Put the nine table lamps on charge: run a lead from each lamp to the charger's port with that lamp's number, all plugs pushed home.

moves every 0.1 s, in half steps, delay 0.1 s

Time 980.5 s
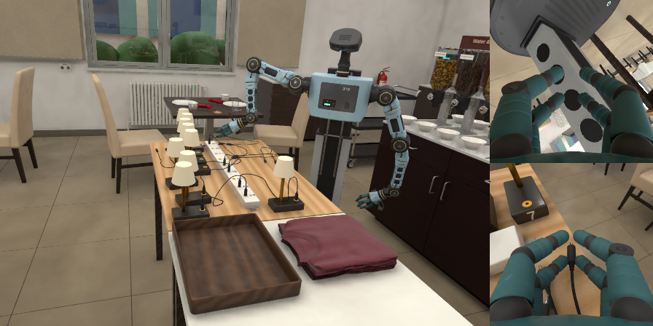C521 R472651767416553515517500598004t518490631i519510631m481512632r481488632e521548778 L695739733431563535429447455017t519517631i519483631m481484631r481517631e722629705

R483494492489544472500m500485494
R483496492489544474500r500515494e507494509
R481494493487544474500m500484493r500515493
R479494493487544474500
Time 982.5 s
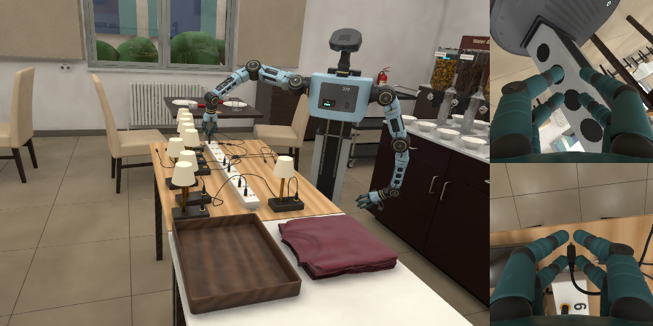C521 R456649763497598522599500515004t518490631i519510631m481512632r481489632e518556778 L695739733431563535429447455017t519517631i519483631m481484631r481517631e722629705

R481492489472544500500m500479490
R481492489471544502500
R481492488471542504500r500520490
R479490487471542504500m500479489
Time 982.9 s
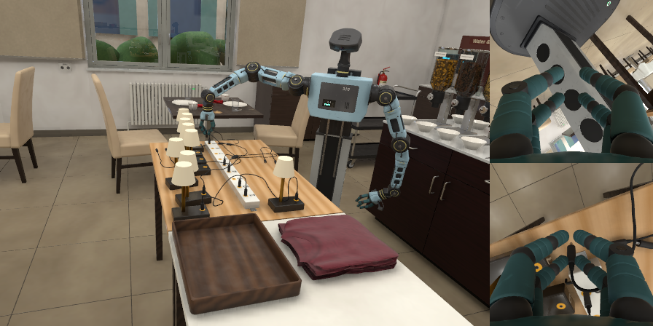C521 R453648761500600507600500491004t518490631i519510631m481512632r481489632e518558778 L695739733431563535429447455017t519517631i519483631m481484631r481517631e722629705

R480488485471542506500m500478489
R478486485471542508500r500521490
R476484481470542510500
R474482481472542513500
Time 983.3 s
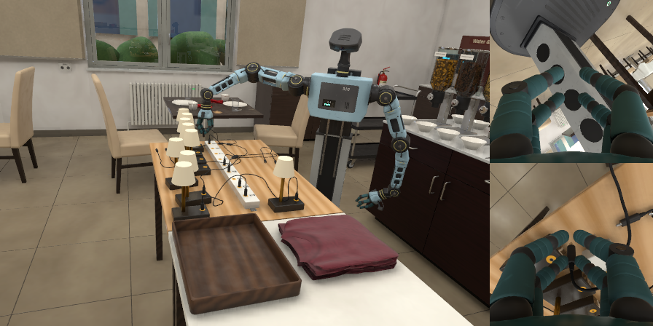C521 R449647759497600491595501468004t518490631i519510631m481512632r481489632e518558779 L695739733431563535429447455017t519517631i519483631m481484631r481517631e722629705

R471480476472540513500m500477488r500521489
R469480476474538513500
R465482473476532513500r500522489
R465488471480526512500
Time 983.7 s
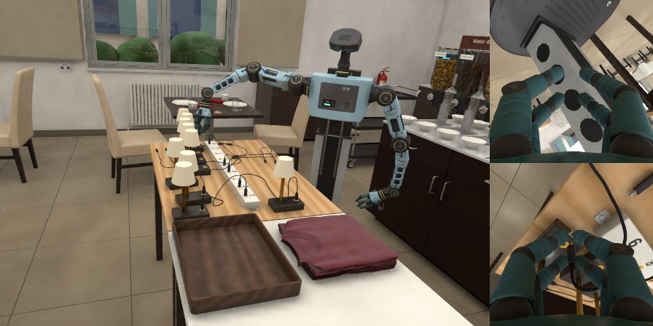C521 R444644755487597479586500448004t518490631i519510631m481511632r481489631e519558781 L695739733431563535429447455017t519517631i519483631m481484631r481517631e722629705

R471492474487518510500m500476488
R482496482
Rr500522488
Rm500476487r500523488
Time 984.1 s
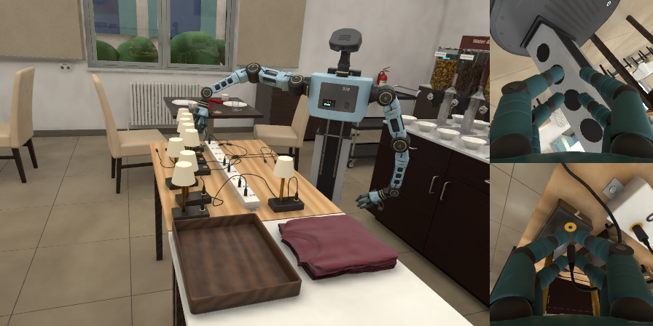C521 R439643751480594474580500441004t518490631i519510631m481511632r481489631e519559780 L695739733431563535429447455017t519517631i519483631m481484631r481517631e722629705

hold
Rm500475487
hold
hold
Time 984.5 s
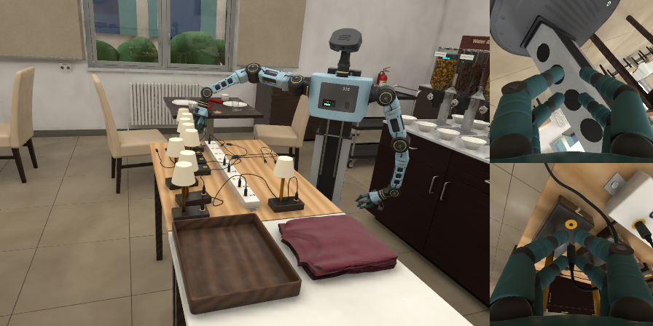C521 R439643751479594473580501440004t518490631i519510631m481511631r481489631e519559780 L695739733431563535429447455017t519517631i519483631m481484631r481517631e722629705

Rr500524488
Rm500475486r500524487
Rm500474486
hold
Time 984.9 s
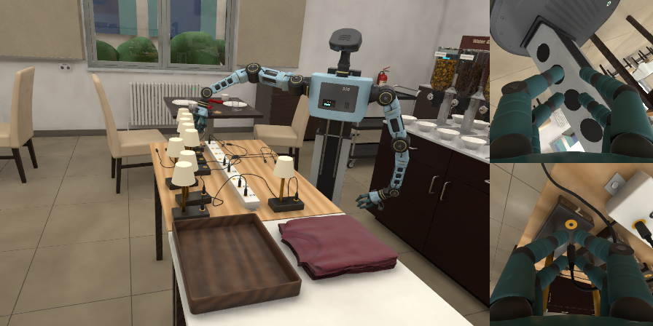C521 R439643751479594473580501440004t518490631i519510631m481511631r481489631e519559780 L695739733431563535429447455017t519517631i519483631m481484631r481517631e722629705

hold
Rr500525487
hold
Rm500473485
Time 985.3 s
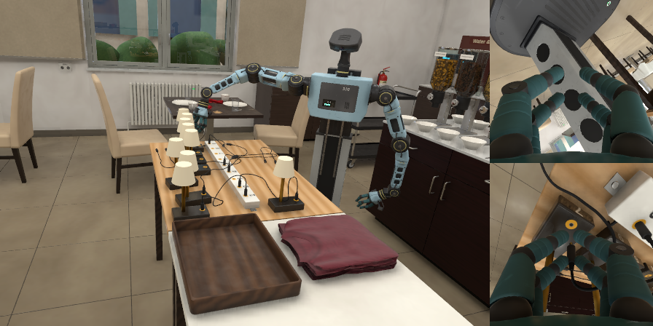C521 R439643751479594473580501440004t518490631i519510631m481511631r481489631e519559780 L695739733431563535429447455017t519517631i519483631m481484631r481517631e722629705

Rr500525486
R505508507498500500500
R514524518494500499500
R516534520492500499500r500526486
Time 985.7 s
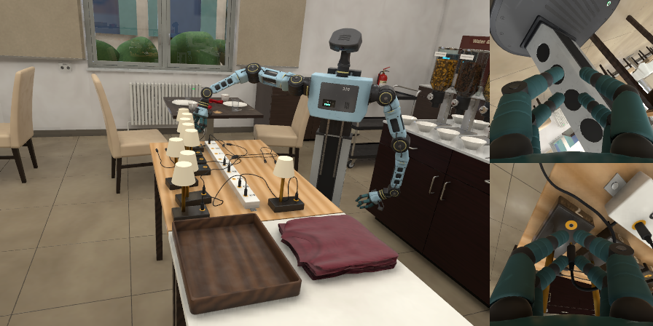C521 R439643751479594473580500440004t518490631i519510631m481511631r481489631e519560780 L695739733431563535429447455017t519517631i519483631m481484631r481517631e722629705

R514532516m500472485
R509524509
R504516502m500472484
R502512500r500527485
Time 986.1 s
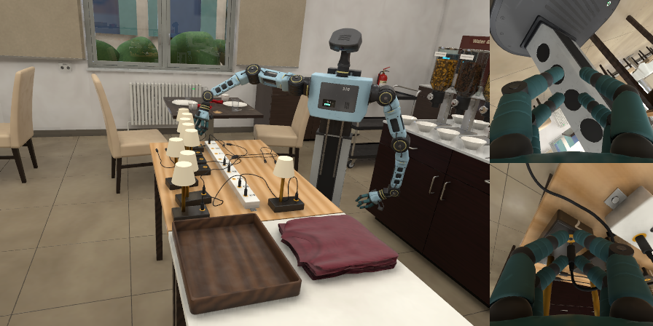C521 R441649754480593470580498440004t518490631i519510631m481511632r481489631e519561781 L695739733431563535429447455017t519517631i519483631m481484631r481517631e722629705

R502510500
R502508500
hold
hold
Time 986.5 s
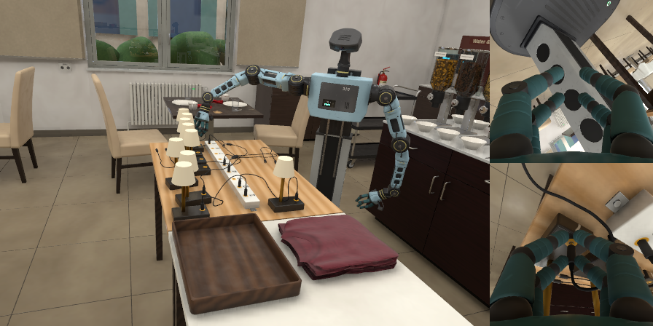C521 R441650754480593470580498440004t518490631i519510631m481511632r481489631e519562781 L695739733431563535429447455017t519517631i519483631m481484631r481517631e722629705

R502500498m500471483
Rr500528484
hold
hold
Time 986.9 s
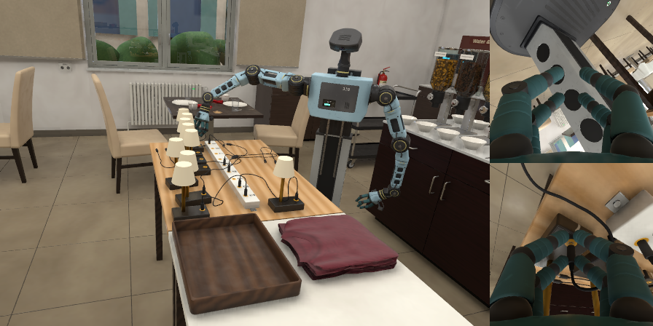C521 R441650754480593470580498440004t518490631i519510631m481511631r481489631e519562781 L695739733431563535429447455017t519517631i519483631m481484631r481517631e722629705

R500504498502500498500
R500510498504500497500
R499514496m500470482
R498516498r500529483
R500518498
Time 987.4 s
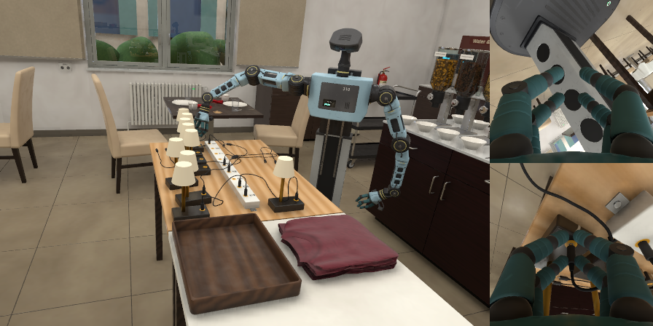C521 R441651754480594471580498440004t518490631i519510631m481511631r481489631e518563780 L695739733431563535429447455017t519517631i519483631m481484631r481517631e722629705

R500520498
R500520498
R498522498m500470482r500529483
hold
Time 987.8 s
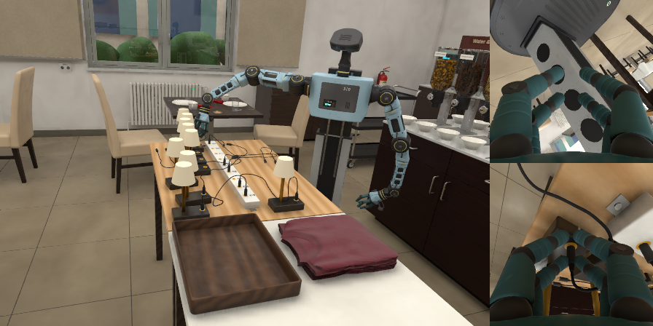C521 R441653754480594471580498440004t518490631i519510631m481511631r481489631e517564779 L695739733431563535429447455017t519517631i519483631m481484631r481517631e722629705

R498512498
R500506498r500530483
R500500498
R500496498m500469481
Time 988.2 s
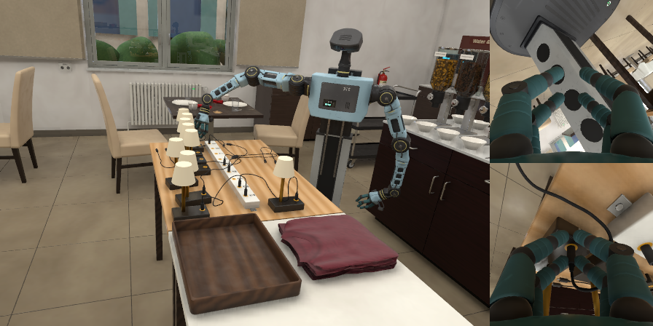C521 R441653754480594471580498440004t518490631i519510631m481511631r481489631e518564779 L695739733431563535429447455017t519517631i519483631m481484631r481517631e722629705

R502492500
R502492500
Rr500531482
hold
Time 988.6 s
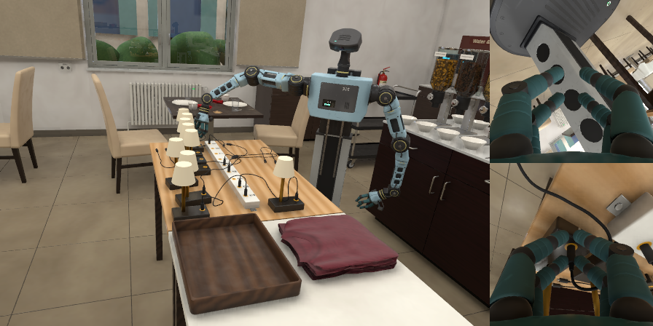C521 R441652754481594472580498440004t518490631i519510631m481511631r481489631e518563779 L694739733431563535429447455017t519517631i519483631m481484631r481517631e722629705

hold
R502498500
R502502500t500494500i500506500m500474483r500526484
Rt500483500i500517500m500486487r500514488
Rm500488488r500511489
Rm500491490r500509490
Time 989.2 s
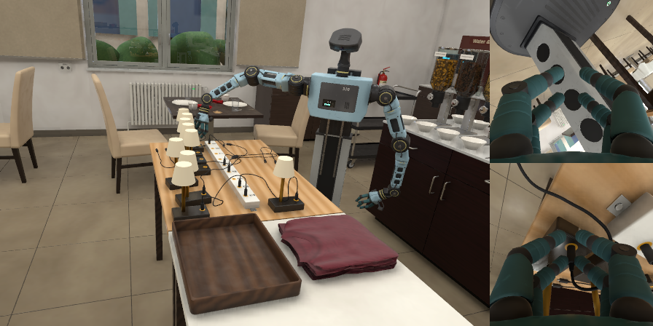C521 R441653754481594472580498440023t518479631i519519631m481512629r481488630e518564779 L695739733431563535429447455017t519517631i519483631m481484631r481517631e722629705

Rm500493493r500506493
Rm500495495r500504496
Rm500498497r500501498
Rm500500499r500498500
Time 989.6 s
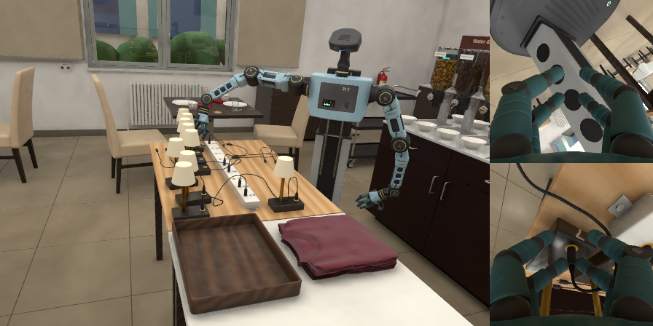C521 R441653754481594472580498440038t518473631i519527631m481512625r481488625e518564779 L695739733431563535429447455017t519517631i519483631m481484631r481517631e722629705

Rm500504502r500495502
R502496500m500508504r500491504
R504486502m500510505r500488505
R509462509m500511504r500489504
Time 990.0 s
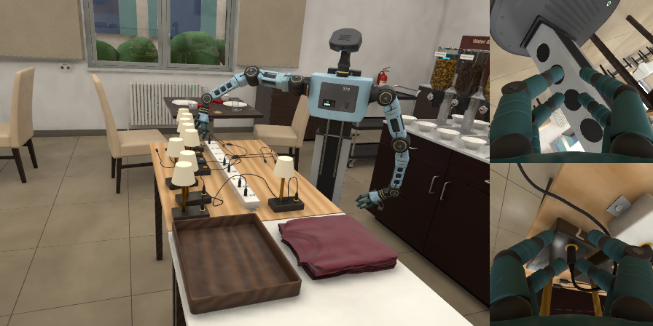C521 R441652754481594472580498440038t518473631i519527631m481516627r481482627e518563780 L694739733431563535429447455017t519517631i519483631m481484631r481517631e722629705

R514438514m500509504
R516408518
R518384516502500500500m500504501r500498501
R521368511506500497500
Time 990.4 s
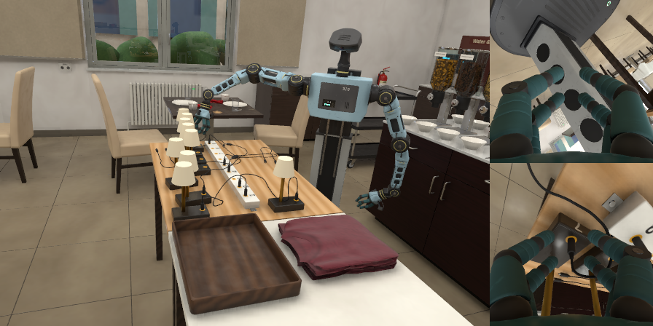C521 R443643756481594472580498440038t518473631i519527631m481526631r481474631e522556785 L695739733431563535429447455017t519517631i519483631m481484631r481517631e722629705

R522358505513500494500t500505500i500495500m500495500r500504500
R524354503513500492500m500495500r500505500e529430506
R524354503513500492500t500505500i500495500r500505500
R522360505511500493500t500503499i500495499m500495499r500505499
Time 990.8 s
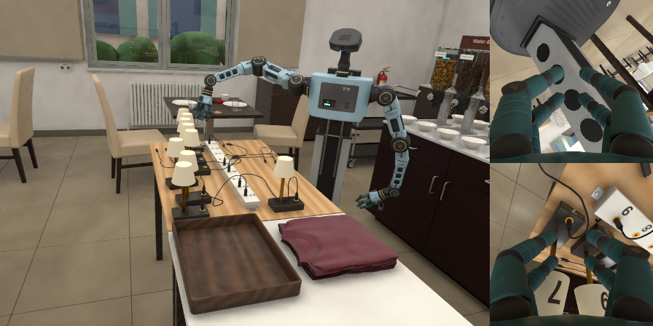C521 R445624757483596477580500440031t518476631i519524631m481523631r481476631e526548787 L695739733431563535429447455017t519517631i519483631m481484631r481517631e722629705

R518370504509500493500t500509497i500487496m500487496r500513496
R511390506507500493500t500501500i500499500m500499500r500501500
R507414505507502495500t500498501m500503501
R504444502i500506502
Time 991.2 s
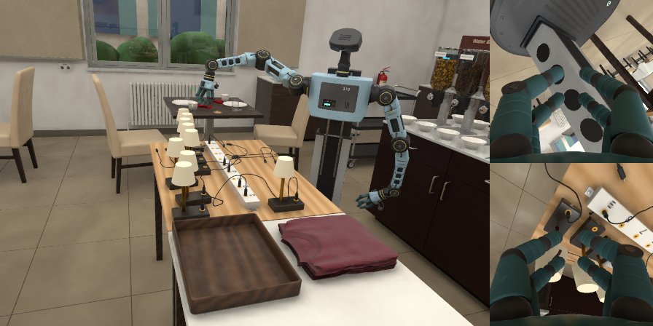C521 R448601759486597482579500439018t518482630i519517630m481516630r481483630e530540786 L695739733431563535429447455017t519517631i519483631m481484631r481517631e722629705

Rr500497501
R502488500500500498500
hold
hold
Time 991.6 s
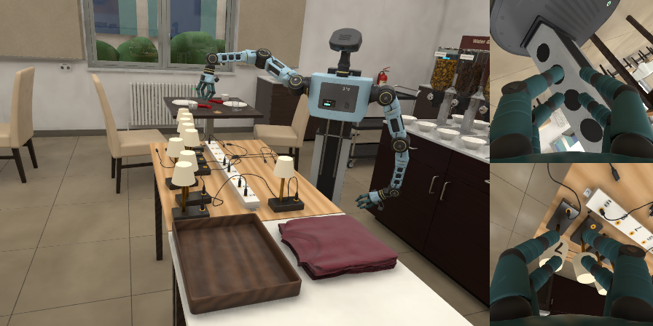C521 R449596759487598484579501439026t518479631i519521631m481521631r481480631e530539786 L695739733431563535429447455017t519517631i519483631m481484631r481517631e722629705

hold
hold
B502501495
B505503486
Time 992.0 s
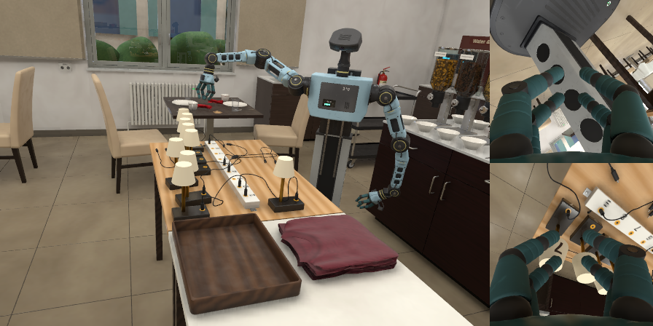C521 R448596759488598484579500439026t518479631i519521631m481521631r481479631e530539786 L695739733431563535429447455017t519517631i519483631m481484631r481517631e722629705

B510506475
B514508466
B517510457
R502498496 B520511448
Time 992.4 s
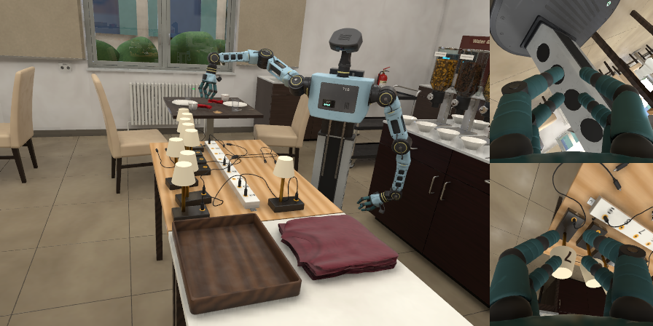C521 R452596772486598485573500431026t518479631i519521631m481521631r481479631e536539790 L694739721435563541424447462017t519517631i519483631m481484631r481517631e718629690

B524513440
B527514434
B529515428
B530516424
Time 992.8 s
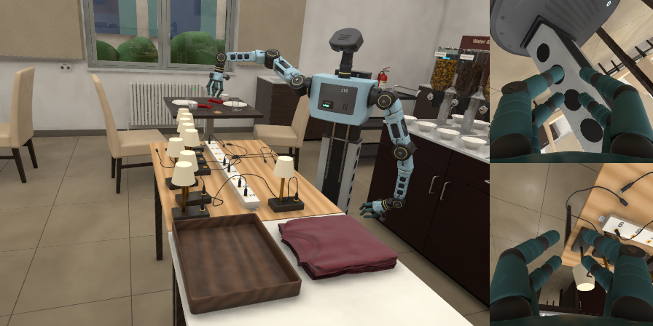C521 R461596792484598488560500420026t518479631i519521631m481521631r481479631e544539795 L691739702442563551419447475017t519517631i519483631m481484631r481517631e711629671

B532516421
B533516419
B533517418
B532517419
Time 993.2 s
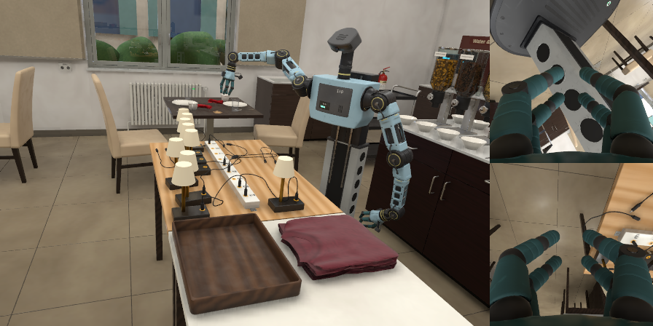C521 R481596820481598492537500407026t518479631i519521631m481521631r481479631e565539802 L679739672458563565415447497017t519517631i519483631m481484631r481517631e688629634

B531516422
B530515426
B528515430
B525514435
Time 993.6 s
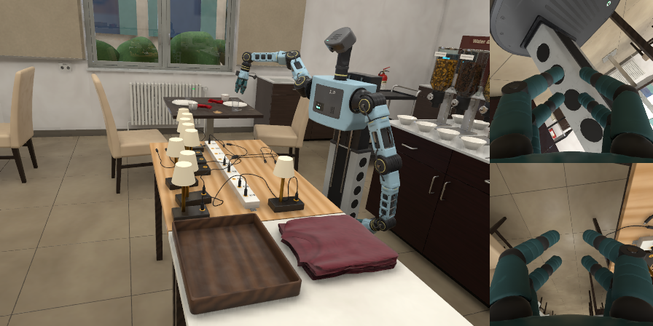C521 R501596837480598496518500402026t518479631i519521631m481521631r481479631e577539803 L665739653472563572417447514017t519517631i519483631m481484631r481517631e670629617

B522512443
B520510451
B516509460
B512507469
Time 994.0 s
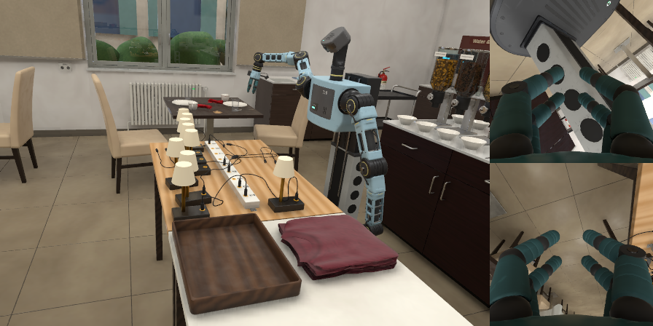C521 R519596848479598500501500400026t518479631i519521631m481521631r481479631e590539802 L652739640484563576420447528017t519517631i519483631m481484631r481517631e649629602

B508505479
B504502489
hold
hold
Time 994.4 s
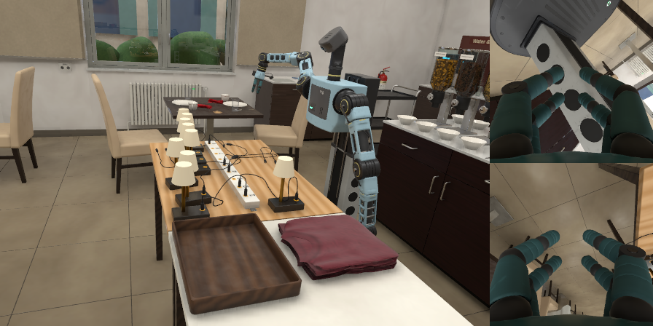C521 R526596851480598501496500400026t518479631i519521631m481521631r481479631e595539801 L647739636488563577422447532017t519517631i519483631m481484631r481517631e640629598

hold
hold
R499500494
R497510479501506494500
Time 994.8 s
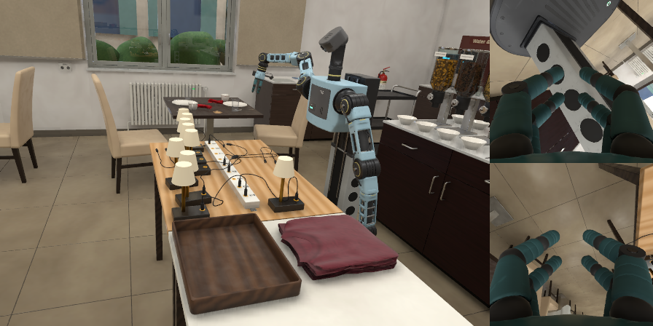C521 R526596852480598501496500400026t518479631i519521631m481521631r481479631e595539801 L647739636488563576422447532017t519517631i519483631m481484631r481517631e640629598

R493524461500514488500
R492538434499524480500
R493548412495530473500
R496552393494534469500e474468483
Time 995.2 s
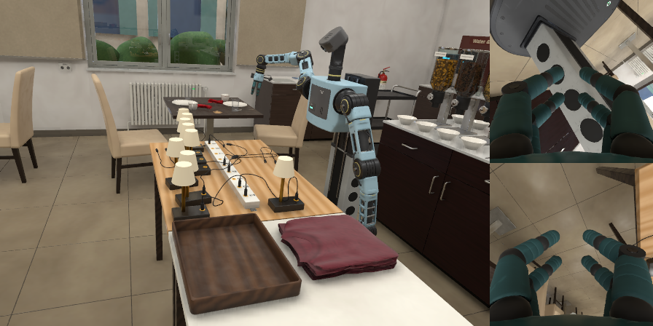C521 R524601843489599502486500401026t518479631i519521631m481521631r481479631e593536800 L647739636488563576422447532017t519517631i519483631m481484631r481517631e640629598

R500554379492536467500
R503552369490536466500
R506550362488536466500
R508548358488534468500e463486489
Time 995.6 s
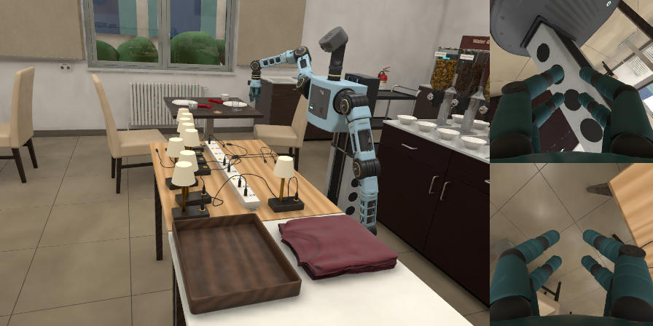C521 R525610824506600498467500406026t518479631i519521631m481521631r481479631e588532797 L647739636488563576422447532017t519517631i519483631m481484631r481517631e640629598

R509546356486534470500e461492491
R509544354485534472500e461498493
R511542354483534474500e462506497
R511540354483532474500e464512501
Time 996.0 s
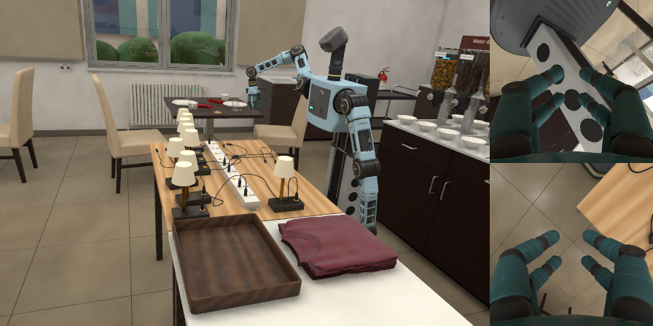C521 R526617801521597489450501413026t518479631i519521631m481521631r481479631e582531796 L647739636488563576422447532017t519517631i519483631m481484631r481517631e640629597

R513540354481532475500e463518503
R513540354481532477500e463524507
R513540354480532479500e464530510
R513538354479532479500e464536511
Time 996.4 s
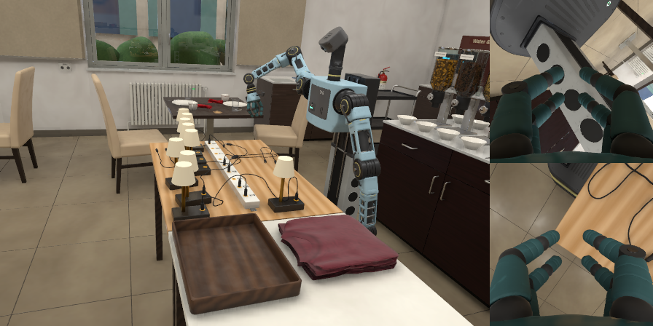C521 R528624778530592476436501423026t518479631i519521631m481521631r481479631e576534796 L647739636488563576422447532017t519517631i519483631m481484631r481517631e640629598

R515538357479532479500e464542513
R515540357476532481500e464550513
R515540357476532483500e466556516
R517540355474534483500e468566516
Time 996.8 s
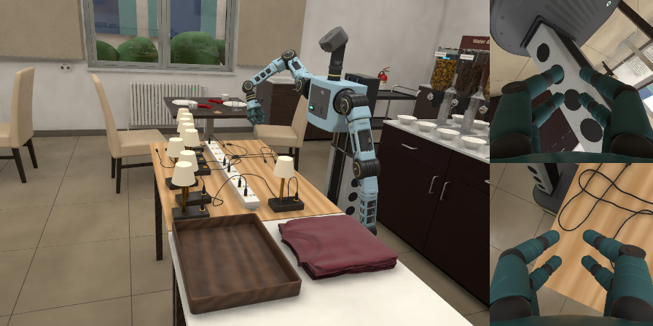C521 R530630755535585461424501435026t518479631i519521631m481521631r481479631e570541798 L647739636488563576422447532017t519517631i519483631m481484631r481517631e640629598

R517540355474534484500e470574516
R519542357472536484500
R519542357470536486500
R518542359468538486500
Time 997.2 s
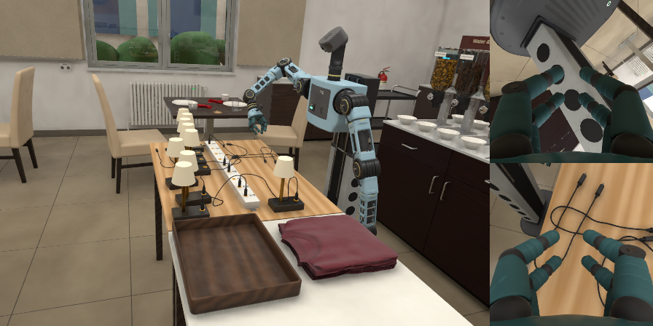C521 R532636735534577446415501448026t518479631i519521631m481521631r481479631e567550800 L647739636488563576422447532017t519517631i519483631m481484631r481517631e640629598

R520540363466538485500
R518538373465540487500
R519536383463538489500
R520534396463538491500
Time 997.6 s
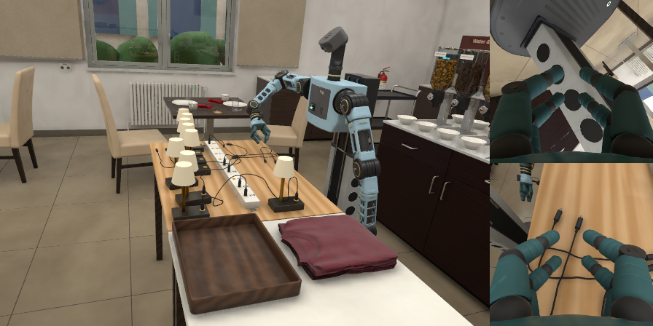C521 R535643712526561425405501468026t518479631i519521631m481521631r481479631e566573803 L647739636488563576422447532017t519517631i519483631m481484631r481517631e640629598

R520532408461538493500
R520530424463534493500
R518528440464532495500
R514526457470526498500
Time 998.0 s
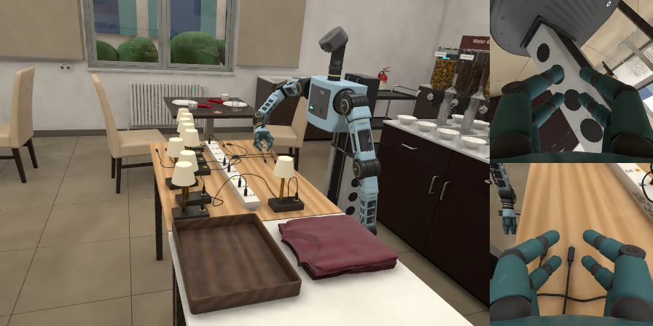C521 R538647699515545412401501484026t518479631i519521631m481521631r481479631e569584802 L647739636488563576422447532017t519517631i519483631m481484631r481517631e640629598

R512522473476520499500
R508516487484512500500
hold
hold
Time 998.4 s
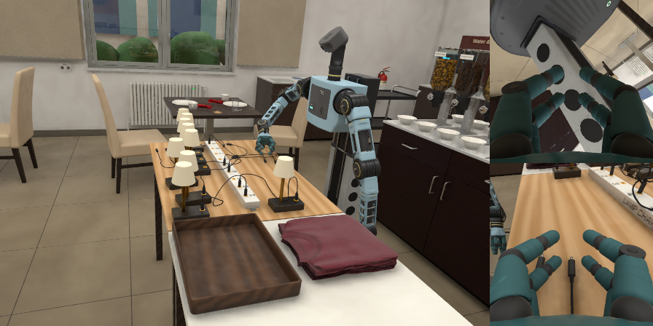C521 R539650695505533406400500494026t518479631i519521631m481521631r481479631e575594801 L647739636488563576422447532017t519517631i519483631m481484631r481517631e640629598

hold
hold
R500518502500498500500
R500534502
R500544502
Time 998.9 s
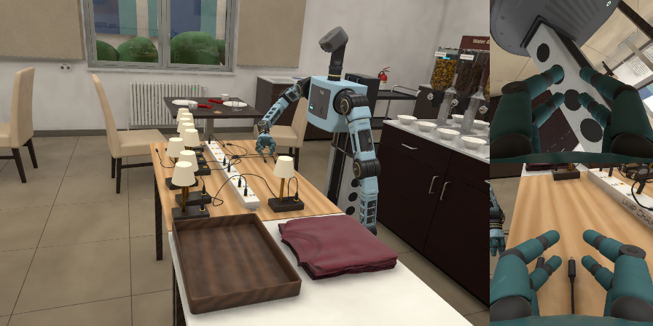C521 R539651695506533406400500494026t518479631i519521631m481521631r481479631e576596800 L647739636488563577422447532017t519517631i519483631m481484631r481517631e640629598

R502542500500498500500
R502536500
R502526500
R500516500
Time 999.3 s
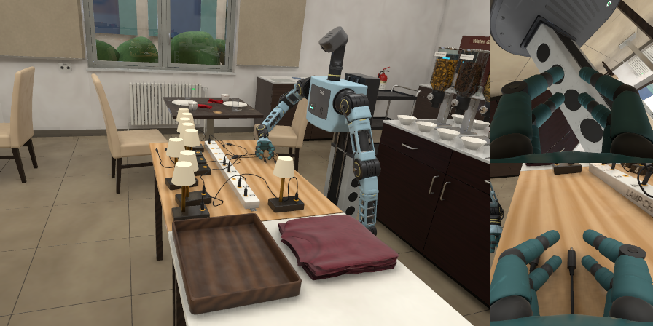C521 R540658695507532406400500493026t518479631i519521631m481521631r481479631e577601798 L647739636488563577422447532017t519517631i519483631m481484631r481517631e640629598

R500508500
hold
Rt500505500i500495500m500495500r500505500
hold
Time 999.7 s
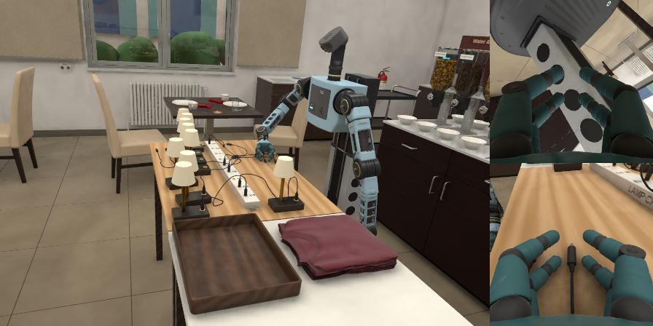C521 R539659695507532406400500493026t518479631i519521631m481521631r481479631e577602797 L647739636488563577422447532017t519517631i519483631m481484631r481517631e640629598

Rt500505500i500495500r500505500
Rt500505500i500495500m500495500r500505500
Rt500505500i500495500m500495500r500505500
Rt500505500i500495500m500495500r500505500
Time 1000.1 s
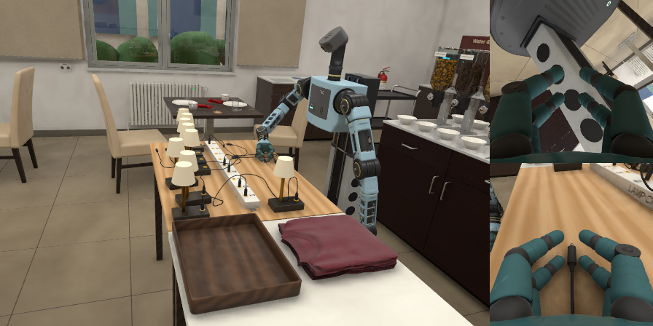C521 R539659695506532406400500493015t518485631i519516631m481516631r481484631e577602797 L647739636488563577422447532017t519517631i519483631m481484631r481517631e640629598

Rt500505500i500495500m500495500r500506500
Rt500505500i500495500m500495500r500506500
Rt500505500i500495500m500499500r500501499
Rt500505500i500495500m500500499
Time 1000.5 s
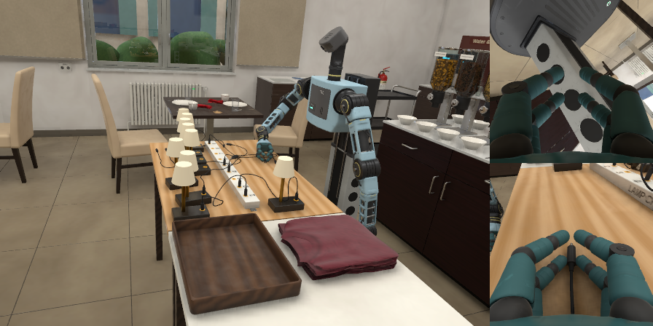C521 R540659695507532406400500493001t518492631i519509631m481513632r481487632e577602798 L647739636488563577422447532017t519517631i519483631m481484631r481517631e640629598

R500500500t500501500i500497500m500497499r500504499
R500490500i500499499r500504499
R500476500t500497499i500501499
R500456500t500497499i500502499r500503499
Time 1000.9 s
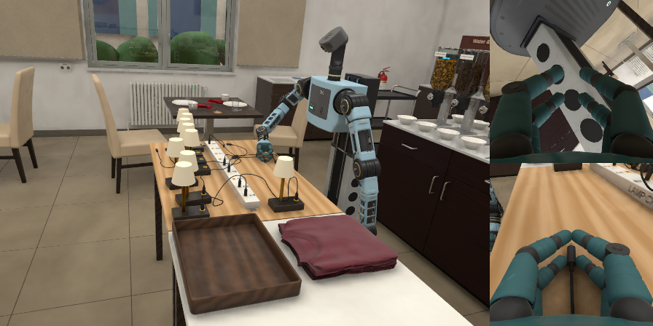C521 R539659695506533406400500493000t518493631i519508632m481513632r481487632e577601798 L647739636488563577422447532017t519517631i519483631m481484631r481517631e640629598

R500444500t500497500i500502500
R502454500m500496499r500504499
Rm500495499
Rr500505499
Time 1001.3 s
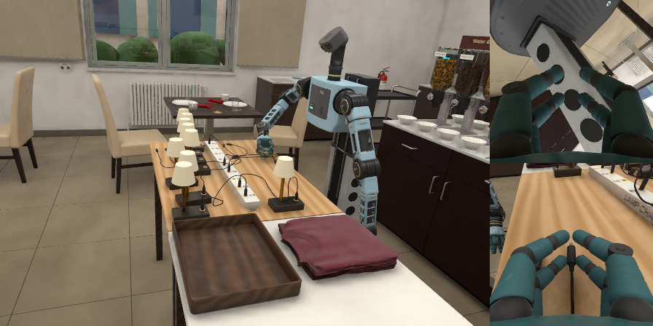C521 R539651695506533406400500493003t518490631i519509631m481513632r481487632e576595800 L647739636488563577422447532017t519517631i519483631m481484631r481517631e640629598

Rm500494498
Rr500506498
Rm500494498r500507498
Rm500493497r500507497
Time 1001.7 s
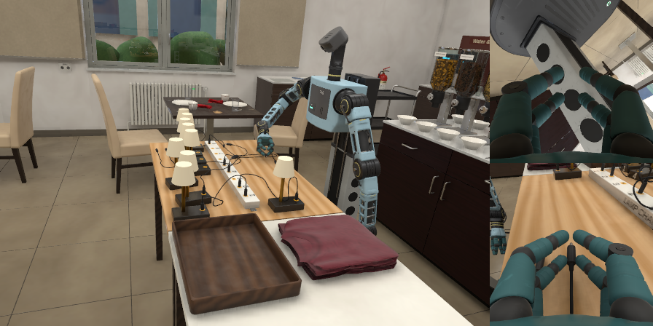C521 R539651695506533406400500493003t518490631i519509631m481512632r481487632e576595800 L647739636488563577422447532017t519517631i519483631m481484631r481517631e640629598

R498496500502500500500r500508497
R491480507508496501500
R478460515516490502500m500492497r500508497
R456446525526484503500r500509497
R437442532534482504500m500491497r500509496
